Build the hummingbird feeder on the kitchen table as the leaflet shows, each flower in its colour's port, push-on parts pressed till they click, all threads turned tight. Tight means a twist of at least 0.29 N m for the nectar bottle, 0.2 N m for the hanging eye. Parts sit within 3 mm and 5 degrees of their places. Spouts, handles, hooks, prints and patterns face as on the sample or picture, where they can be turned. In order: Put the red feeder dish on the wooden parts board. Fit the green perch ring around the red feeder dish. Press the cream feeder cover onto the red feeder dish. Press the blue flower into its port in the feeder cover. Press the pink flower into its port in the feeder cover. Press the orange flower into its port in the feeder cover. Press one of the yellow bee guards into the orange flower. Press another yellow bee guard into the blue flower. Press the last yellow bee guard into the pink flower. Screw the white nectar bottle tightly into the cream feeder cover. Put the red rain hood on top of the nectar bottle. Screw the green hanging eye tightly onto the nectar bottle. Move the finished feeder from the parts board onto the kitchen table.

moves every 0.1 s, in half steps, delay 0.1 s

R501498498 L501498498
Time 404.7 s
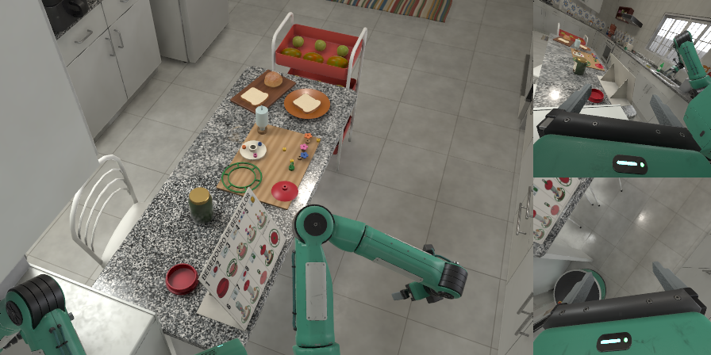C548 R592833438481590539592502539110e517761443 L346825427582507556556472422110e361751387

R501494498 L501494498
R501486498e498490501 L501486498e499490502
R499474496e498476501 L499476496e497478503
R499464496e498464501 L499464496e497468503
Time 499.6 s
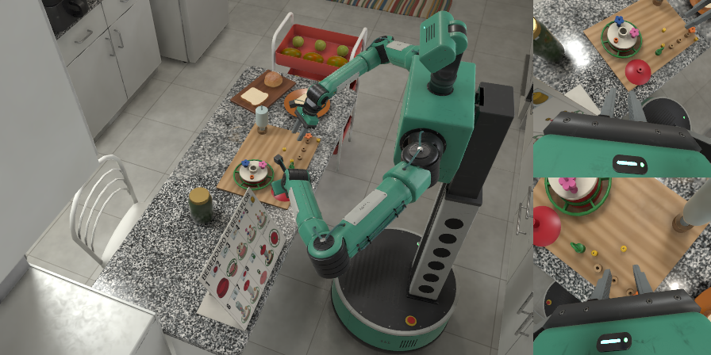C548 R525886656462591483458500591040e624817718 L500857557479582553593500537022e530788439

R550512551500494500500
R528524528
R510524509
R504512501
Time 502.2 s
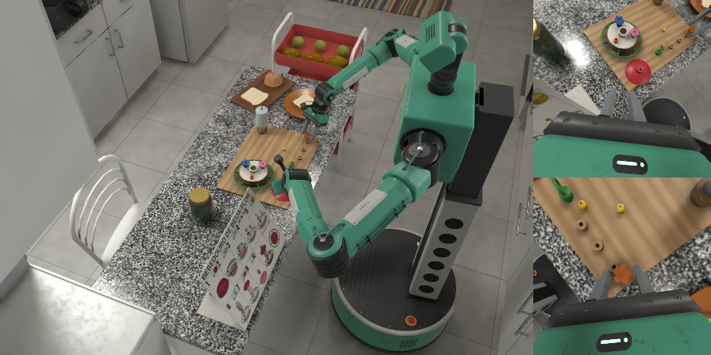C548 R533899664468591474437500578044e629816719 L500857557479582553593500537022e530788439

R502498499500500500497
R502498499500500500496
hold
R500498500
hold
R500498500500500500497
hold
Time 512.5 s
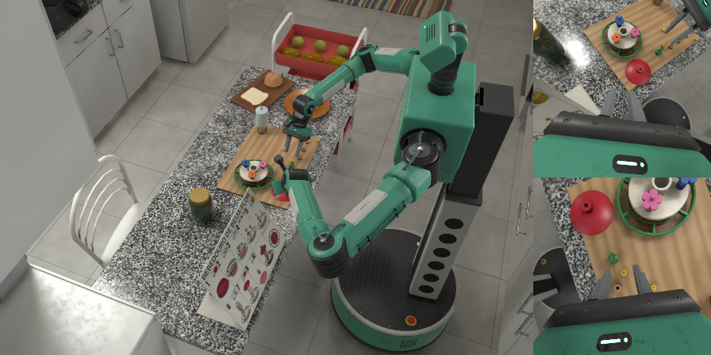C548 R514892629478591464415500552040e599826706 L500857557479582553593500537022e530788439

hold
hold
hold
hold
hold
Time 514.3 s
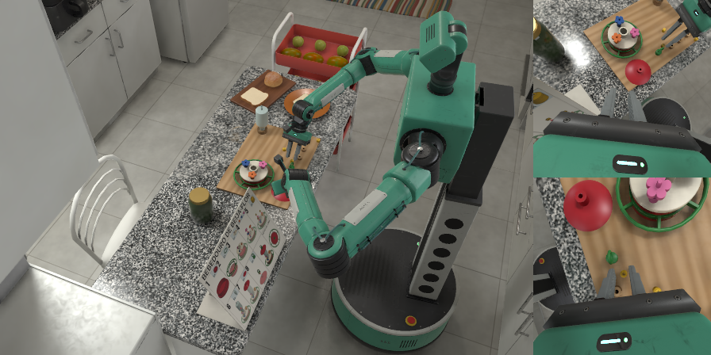C548 R514898629478591464415500552025e599829704 L500857557479582553593500537022e530788439

R502518499
hold
hold
hold
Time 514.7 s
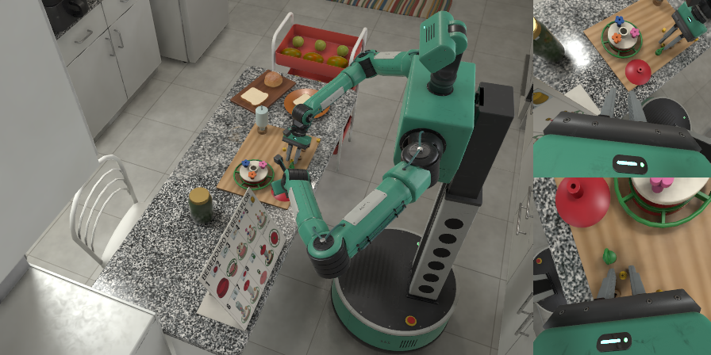C548 R514901629478591464415500552025e599830703 L500857557479582553593500537022e530788439

R502498501502500501485
hold
R502498501500500500500
hold
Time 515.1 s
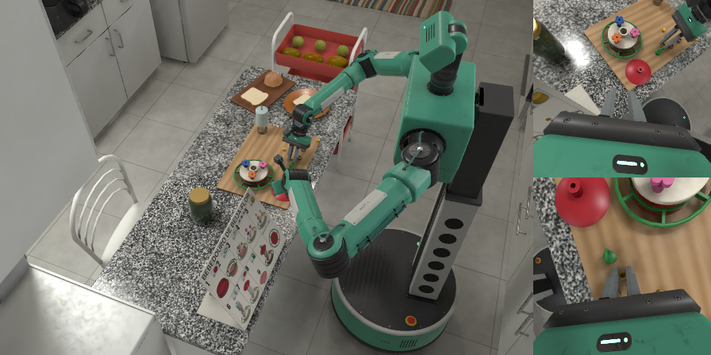C548 R514901629478591464415500552014e599830703 L500857557479582553593500537022e530788439

hold
hold
R502488499
R502472499
R493454494500504500500
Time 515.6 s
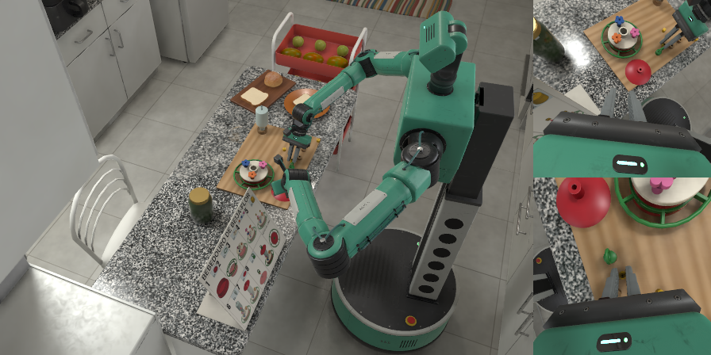C548 R514899629478591464415500552014e599829704 L500857557479582553593500537022e530788439

R481442485500510500500
R461440469500520500500e461490485
R437448450499534502500e440502463
R421456439499542502500
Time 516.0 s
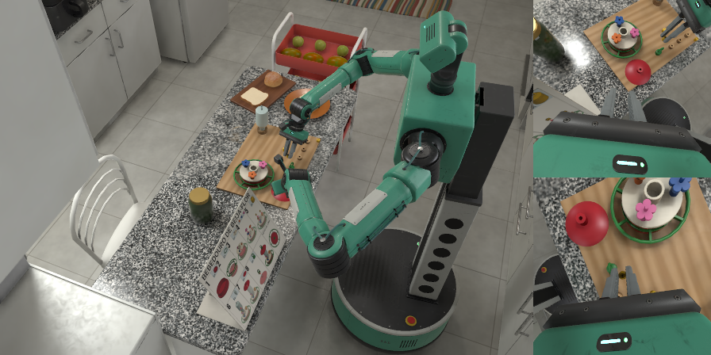C548 R506887623473591468423500564014e592828701 L500857557479582553593500537022e530788439

R418460436500544500500
R418460436500544500500
R422460437501544502500
R430468444501540502500
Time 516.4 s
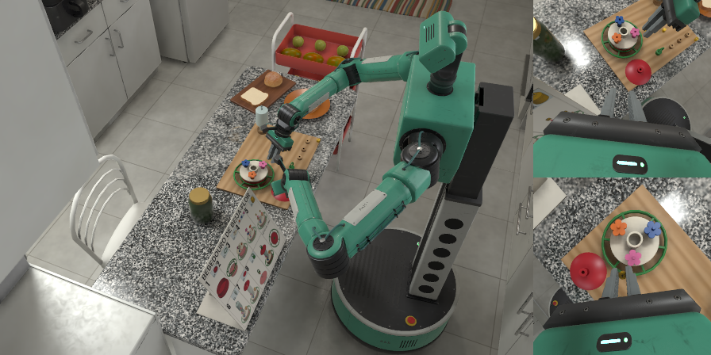C548 R488879609465591478448500585014e575830686 L500857557479582553593500537022e530788439

R442482455499534502500
R462502471499522502500
R484520489499510502500
R500524500
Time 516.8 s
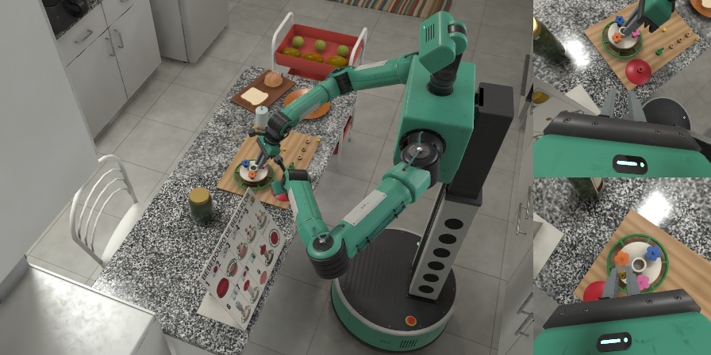C548 R479879602461591485463500593014e568831675 L500857556479582553593500537022e530788439

hold
hold
R502498501
hold
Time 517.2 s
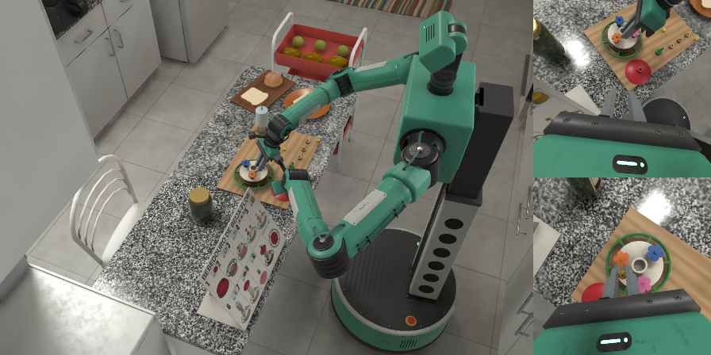C548 R479881602461591484463500593014e569832675 L500857557479582553593500537022e530788439

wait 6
R503498503
hold
hold
hold
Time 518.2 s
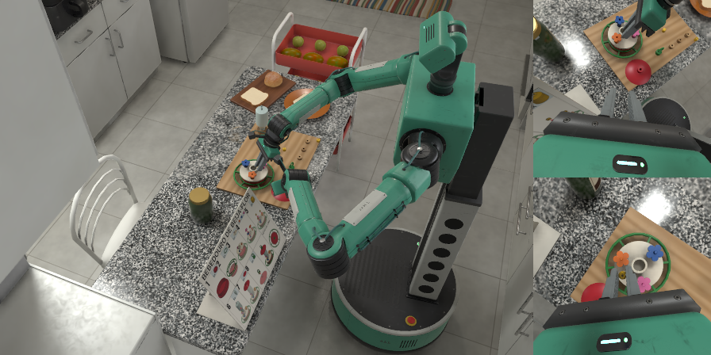C548 R479881602461591484463500593014e569832675 L500857557479582553593500537022e530788439

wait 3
R488500497
R474504491
R466504487
R470504488
